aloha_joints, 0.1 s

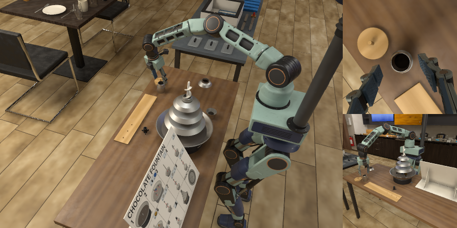R joints 25 74 36 55 -56 71 -54, 647 -189 812, -11 -28 -95, -93 37 0, 68. Torso joints 375. Base. Camera 166 1033 1777, 22 -69 -69, -94 -34 4
[0.444, 1.287, 0.629, 0.966, -0.978, 1.235, -0.939, 0.49, 0.375, 0.000, 0.000, 0.000]

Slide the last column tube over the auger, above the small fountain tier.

[0.435, 1.340, 0.608, 0.935, -0.981, 1.208, -0.938, 0.49, 0.375, 0.000, 0.000, 0.000]
